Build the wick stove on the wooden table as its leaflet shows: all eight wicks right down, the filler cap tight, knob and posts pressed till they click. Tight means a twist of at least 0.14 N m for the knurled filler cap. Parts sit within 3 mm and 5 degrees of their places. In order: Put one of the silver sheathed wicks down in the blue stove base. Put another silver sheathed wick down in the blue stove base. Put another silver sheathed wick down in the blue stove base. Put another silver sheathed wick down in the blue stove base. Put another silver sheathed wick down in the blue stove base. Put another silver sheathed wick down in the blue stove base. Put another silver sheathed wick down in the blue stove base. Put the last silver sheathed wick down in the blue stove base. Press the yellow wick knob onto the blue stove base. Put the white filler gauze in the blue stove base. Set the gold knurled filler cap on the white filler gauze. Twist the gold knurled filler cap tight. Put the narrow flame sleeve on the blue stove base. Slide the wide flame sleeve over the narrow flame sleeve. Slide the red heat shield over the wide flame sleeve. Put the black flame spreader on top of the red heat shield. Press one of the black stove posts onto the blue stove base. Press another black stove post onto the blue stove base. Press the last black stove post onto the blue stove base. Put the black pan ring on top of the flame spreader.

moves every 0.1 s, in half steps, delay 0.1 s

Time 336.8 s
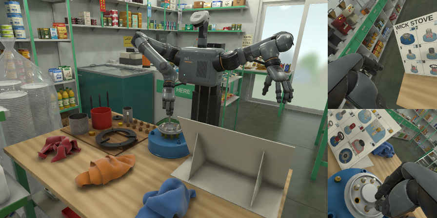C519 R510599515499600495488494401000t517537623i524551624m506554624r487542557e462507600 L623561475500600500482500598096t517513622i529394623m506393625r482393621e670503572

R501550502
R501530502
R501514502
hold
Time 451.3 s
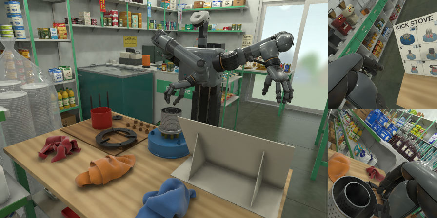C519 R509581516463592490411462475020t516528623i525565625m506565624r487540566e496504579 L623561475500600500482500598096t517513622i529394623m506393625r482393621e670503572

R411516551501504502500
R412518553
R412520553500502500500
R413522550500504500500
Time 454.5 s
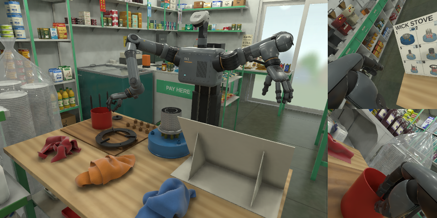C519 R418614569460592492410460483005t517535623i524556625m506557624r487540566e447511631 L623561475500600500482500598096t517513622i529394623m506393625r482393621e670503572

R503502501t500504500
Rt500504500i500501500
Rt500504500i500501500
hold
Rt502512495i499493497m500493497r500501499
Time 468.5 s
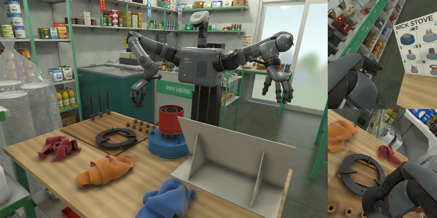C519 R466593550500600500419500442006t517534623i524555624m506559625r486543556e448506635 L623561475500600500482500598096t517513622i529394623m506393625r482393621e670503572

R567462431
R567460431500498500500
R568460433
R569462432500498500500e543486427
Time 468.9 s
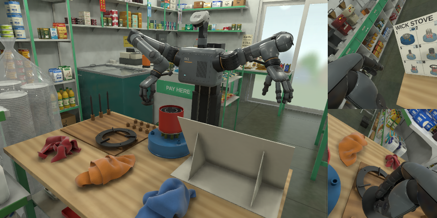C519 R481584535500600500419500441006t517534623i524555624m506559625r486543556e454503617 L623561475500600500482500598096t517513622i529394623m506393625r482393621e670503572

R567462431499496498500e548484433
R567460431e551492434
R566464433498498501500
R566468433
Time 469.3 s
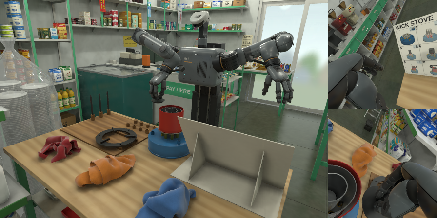C519 R496576519500600500420500439006t517534623i524555624m506559625r486543556e464501602 L623561475500600500482500598096t517513622i529394623m506393625r482393621e670503572

R559476441
R548486451499498498500
R535498466
R519508480
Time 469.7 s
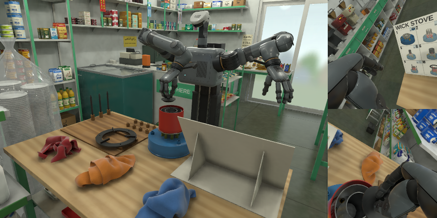C519 R509570506500600500421500438006t517534623i524555624m506559625r486543556e476502590 L623561475500600500482500598096t517513622i529394623m506393625r482393621e670503572

R507508492
hold
hold
R500498500
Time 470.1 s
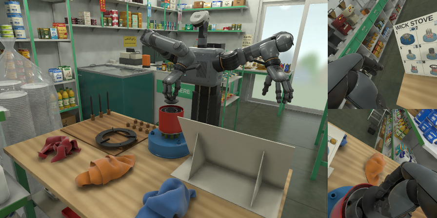C519 R512572503500600500421500438006t517534623i524555624m506559625r486543556e478503588 L623561475500600500482500598096t517513622i529394623m506393625r482393621e670503572

R500502500i500496499m500493497
R500524500
R500544500
R500544500
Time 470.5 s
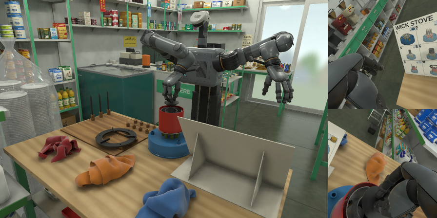C519 R512575503500600500421500438006t517534623i524556625m506559625r486543556e478504587 L623561475500600500482500598096t517513622i529394623m506393625r482393621e670503572

R498534501
R501520502
R501510502
R501510502
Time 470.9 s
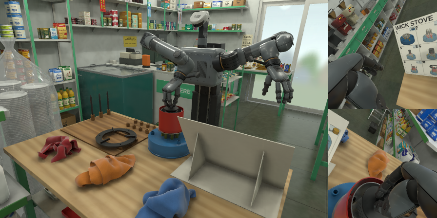C519 R512582503500600500421500438006t517534623i524555625m506559625r486543556e478507586 L623561475500600500482500598096t517513622i529394623m506393625r482393621e670503572

R500514500
hold
hold
hold
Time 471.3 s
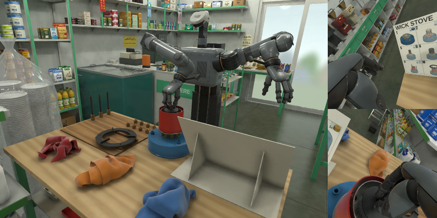C519 R512584503500600500421500438006t517534623i524555625m506559625r486543556e479508585 L623561475500600500482500598096t517513622i529394623m506393625r482393621e670503572

hold
R501500502t500505498i500498499m500496498
Rt499500500i500499500m500499500
Rt500499500i500501500m500501500
Rt500499500i500502500m500502500
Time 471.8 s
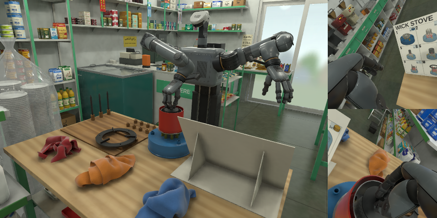C519 R512584503500600500421500438007t517533623i524556625m506559625r486543556e479508585 L623561475500600500482500598096t517513622i529394623m506393625r482393621e670503572

Rt500499500i500503500m500503500
Rt500498500i500503500m500503500
Rt500492500i501511500m500508500r500499504
Rt500493500r500499505
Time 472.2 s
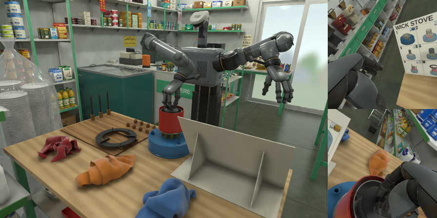C519 R512584503500600500421500438012t517531624i525558625m506562625r486543556e479508585 L623561475500600500482500598096t517513622i529394623m506393625r482393621e670503572

Rt500496500m500504500r500499505
Rr500499505
Rr500499505
Rr500499504
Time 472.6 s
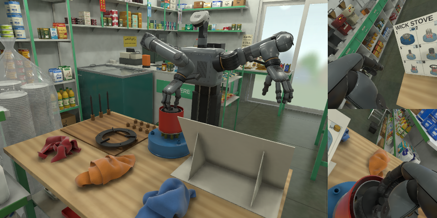C519 R512584503500600500421500438026t517525624i525568625m506568625r487541562e479508585 L623561475500600500482500598096t517513622i529394623m506393625r482393621e670503572

R498492501
R498476501r500500501
R494468505r500500501
R485474516
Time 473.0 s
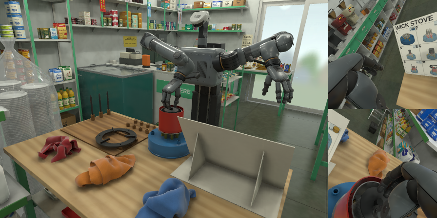C519 R511582503500600500421500438026t517525624i525568625m506568625r487540566e478507586 L623561475500600500482500598096t517513622i529394623m506393625r482393621e670503572

R472482529
R457488545501502502500
R443494558
R434498567500502500500
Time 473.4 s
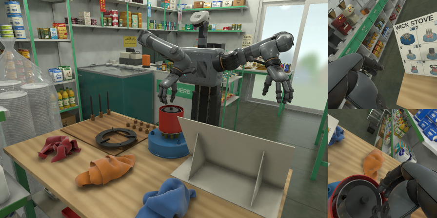C519 R506577510500600500421500439026t517525624i525568625m506568625r487540567e472504592 L623561475500600500482500598096t517513622i529394623m506393625r482393621e670503572

R428502572
R427504574502504499500
R427504574
R429504574501504502500
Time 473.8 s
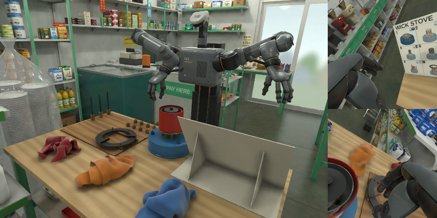C519 R490578525500600499420500440026t517525624i525568625m506568625r487540567e460501608 L623561475500600500482500598096t517513622i529394623m506393625r482393621e670503572

R429506574e467494589
R429506574
R429504574502502499500
R427506574502504499500
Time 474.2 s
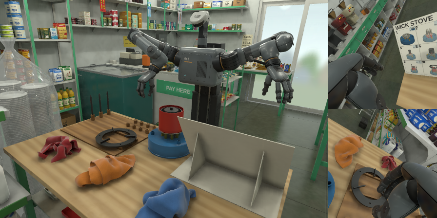C519 R475579541500600499419499442026t517525624i525568625m506568625r487540567e452501628 L623561475500600500482500598096t517513622i529394623m506393625r482393621e670503572

R426508573
R428508572501504502500
R429508574
R429508574502504499500
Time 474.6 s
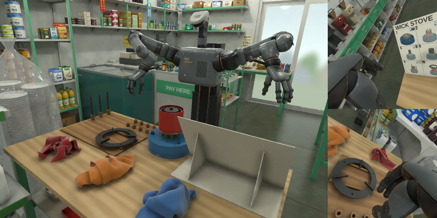C519 R459581558500600499417499444026t517525624i525568625m506568625r487540567e449504651 L623561475500600500482500598096t517513622i529394623m506393625r482393621e670503572

R429506574
R429508574500502500500
R429508574500502500500
R427508574501504502500
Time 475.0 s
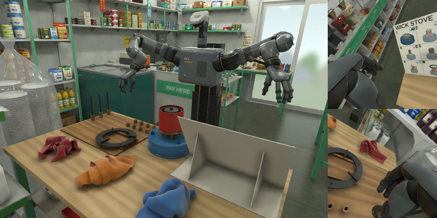C519 R443582574500600500416500445026t517525624i525568625m506568625r487540567e453509673 L623561475500600500482500598096t517513622i529394623m506393625r482393621e670503572

R429508574
R429508574500504500500e541524563
R426506573
R428506572500502500500
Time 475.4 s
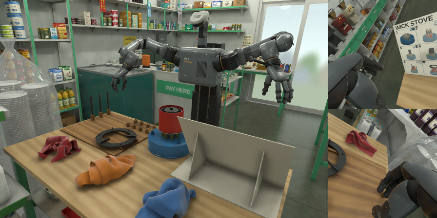C519 R427584591500600500415500447026t517525624i525568625m506568625r487540567e462514689 L623561475500600500482500598096t517513622i529394623m506393625r482393621e670503572

R430510573502504499500
R432508572
R436506566500502500500
R444506555e517508516
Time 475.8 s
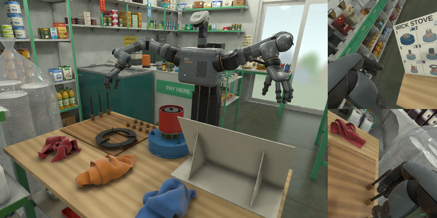C519 R411586607500600500414500449026t517525624i525568625m506568625r487540567e469516697 L623561475500600500482500598096t517513622i529394623m506393625r482393621e670503572

R457506545500502500500e509510509
R469502532e504508505
R482502517
R493500508
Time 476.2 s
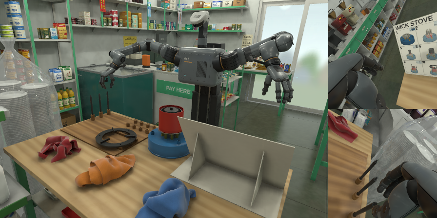C519 R401587617500600500414500450026t517525624i525568625m506568625r487540567e472518699 L623561475500600500482500598096t517513622i529394623m506393625r482393621e670503572

R499500503
hold
hold
R502520495t500506500i500495500m500494500
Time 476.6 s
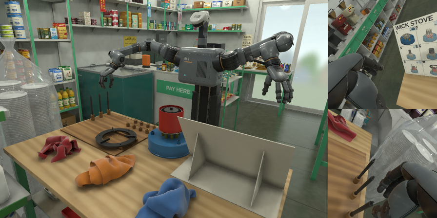C519 R401587618500600500414500450026t517525624i525568625m506568625r487540567e472518700 L623561475500600500482500598096t517513622i529394623m506393625r482393621e670503572

R502538490500502500500
R501546493i500495500m500494500
R499546498t500505500i500495500m500494500
R500532500t500505500i500495500m500494500
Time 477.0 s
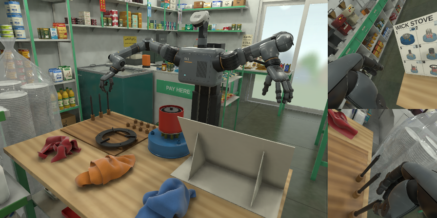C519 R401595617500600500413500451015t517531624i525563625m506561625r487540567e469517697 L623561475500600500482500598096t517513622i529394623m506393625r482393621e670503572

R501518502t500505500i499495500m500494499
Rt500505500i499494500m500494499
Rt500500499i499494500m500499500
Rt500502499i500499499m500499499
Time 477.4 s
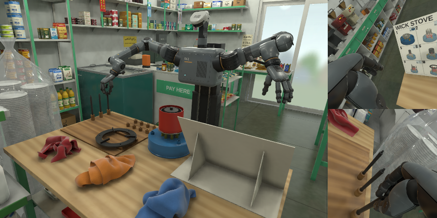C519 R401599617500600500413500451005t517535624i524557625m506555625r487540567e468516696 L623561475500600500482500598096t517513622i529394623m506393625r482393621e670503572

Rt501509497i500497498m500497498r500500499
Rt502516495i500496498m500494497r500500497
Rt501514496
R502496499t501512496i500494498r500500497
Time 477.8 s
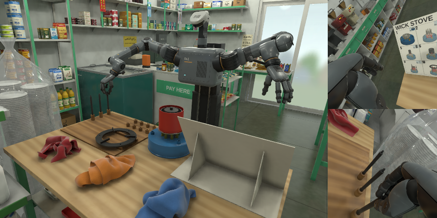C519 R401599617500600500413500451002t517537623i524557625m506555624r487540565e468516696 L623561475500600500482500598096t517513622i529394623m506393625r482393621e670503572

R502480499i499493497r500500497
R500462500m500494497r500500497
R500444500r500500497e517510516
R503430496t501513496i499493498m500493497r500500497
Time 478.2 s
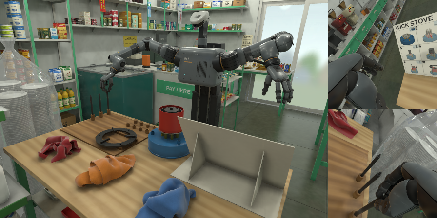C519 R401593617500600500413500451002t517537623i524557624m506555624r487540561e469516697 L623561475500600500482500598096t517513622i529394623m506393625r482393621e670503572

R513430485t501514495i499492498
R528436471501498502500t501516494i499491497m500492496r500501498
R543444451501496502500r500501498
R556448436500496500500
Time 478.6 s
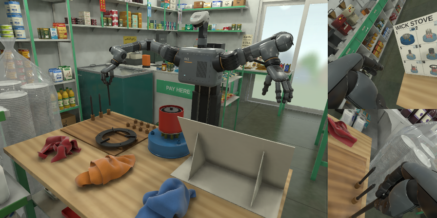C519 R405578612499600500414499450001t517538623i524557625m506555624r487541558e472517699 L623561475500600500482500598096t517513622i529394623m506393625r482393621e670503572

R563456428r500501499
R566462425500496500500e469496472
R570466423
R570468423498496501500
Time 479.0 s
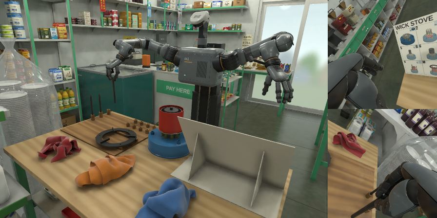C519 R419569596499600500415499447001t517538623i524556625m506555624r487542557e467516695 L623561475500600500482500598096t517513622i529394623m506393625r482393621e670503572

R570474423
R569474421500496500500
R571472420500496500500
R570474423498496501500
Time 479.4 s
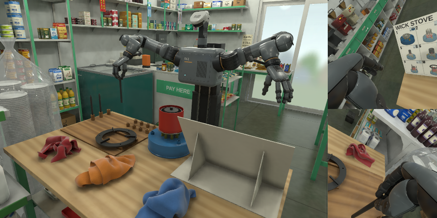C519 R434563579498600499416498445001t517538623i524556625m506555624r487542557e459511684 L623561475500600500482500598096t517513622i529394623m506393625r482393621e670503572

R570474423498496501500
R571474420500496500500
R569474421500496500500e482464407
R570474423498496501500e493462406
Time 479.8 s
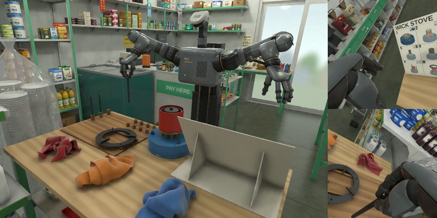C519 R450557561498600499418498443001t517538623i524556625m506555624r487542557e452505665 L623561475500600500482500598096t517513622i529394623m506393625r482393621e670503572

R570472423498496501500e499468405
R571474422498496501500e507470402
R570474423498496501500
R570472423498496501500
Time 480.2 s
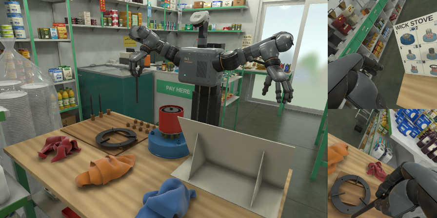C519 R465551544497600498420497441001t517538623i524556625m506555624r487542557e452497644 L623561475500600500482500598096t517513622i529394623m506393625r482393621e670503572

R568474424500496500500
R570476423498496501500
R570474423498496501500t502515495r500501499
R571474422498496501500e551482416
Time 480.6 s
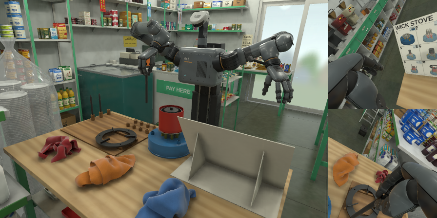C519 R480546526497600498421496438001t517538623i524556625m506555624r487542557e457493623 L623561475500600500482500598096t517513622i529394623m506393625r482393621e670503572

R571474422498496501500
R570474423498496501500
R570476423498496501500
R570478423498496501500
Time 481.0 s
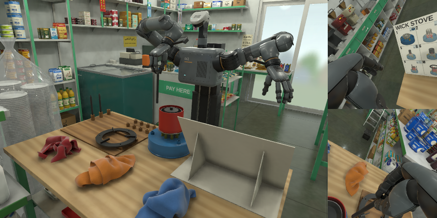C519 R496540509496600498423496436001t517538623i524556625m506555624r486543556e470490605 L623561475500600500482500598096t517513622i529394623m506393625r482393621e670503572

R570486423498496501500
R569494421498496501500
R566506425496496502500
R561520432496496502500
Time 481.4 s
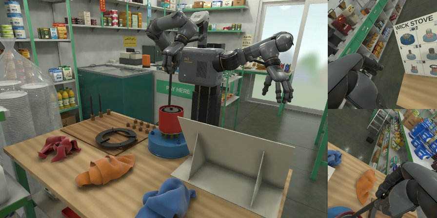C519 R512537491496600498425495434001t517538623i524556625m506555624r486543556e487492589 L623561475500600500482500598096t517513622i529394623m506393625r482393621e670503572

R546540447
R529558464497496499500
R511576481
R500588496
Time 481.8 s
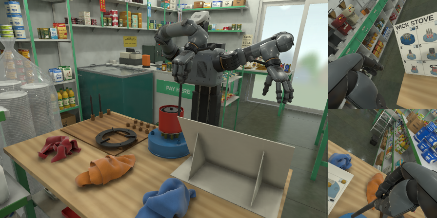C519 R521547481495600497426494432001t517538623i524556625m506555624r486543556e500500579 L624561475500600500482500598096t517513622i529394623m506393625r482393621e670503572

R498588501
R500574500
R500556500
R501538502
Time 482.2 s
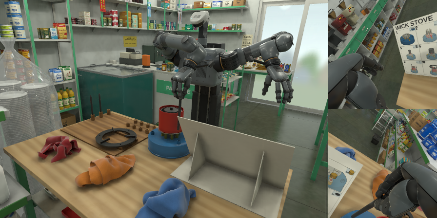C519 R521565481495600496427494432001t517538623i524556625m506555624r486543556e498507577 L623561475500600500482500598096t517513622i529394623m506393625r482393621e670503572

R501518502
hold
hold
hold
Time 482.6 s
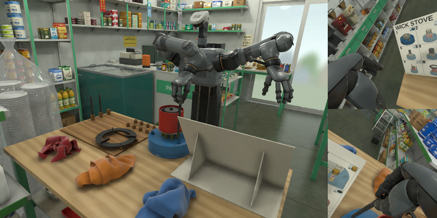C519 R521569481495600496427494432001t517538623i524556625m506555624r486543556e498509576 L623561475500600500482500598096t517513622i529394623m506393625r482393621e670503572

R501524502501500497500
R503546505503500496500
R503546505
R501534502
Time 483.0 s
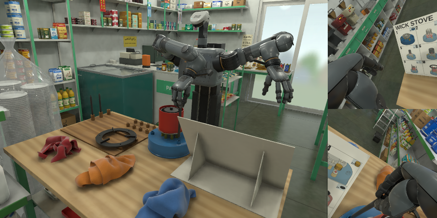C519 R521575481497600497427496432001t517538623i524556625m506555624r486543556e498511576 L623561475500600500482500598096t517513622i529394623m506393625r482393621e670503572

R500520500
R500510500
R501508502
R499510503
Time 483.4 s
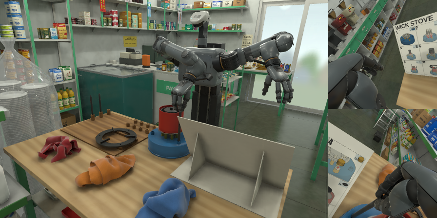C519 R521579481497600497427496432001t517538623i524556625m506555624r486543556e498513575 L623561475500600500482500598096t517513622i529394623m506393625r482393621e670503572

hold
R500502500
hold
hold
Rt503518493i499489496m500491495r500500501
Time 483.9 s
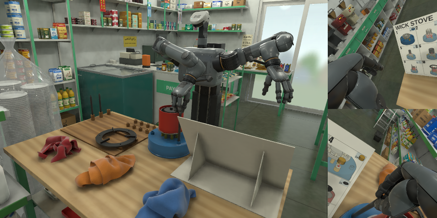C519 R521581481497600497427496432001t517538623i524556625m506555624r486543556e498514575 L623561475500600500482500598096t517513622i529394623m506393625r482393621e670503572

R500504500t504528487i499485493m500486492
R500508500t504529486i499484493
R498510501m500485492
R500510500i499484493
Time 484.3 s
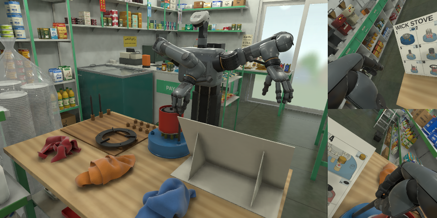C519 R521582481497600497427496432000t517539623i524556624m506554624r486543557e498514575 L623561475500600500482500598096t517513622i529394623m506393625r482393621e670503572

R500510500
R501512502
R501516502
R500520500
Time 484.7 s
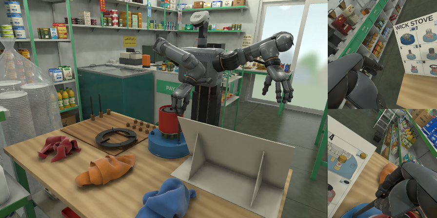C519 R521583481496600497427495432000t517539623i524556624m506554624r486543557e498515575 L623561475500600500482500598096t517513622i529394623m506393625r482393621e670503572

R500524500
R500528500
R498502496500500500500t504529486i499484493r500500499
R499502498502500499500
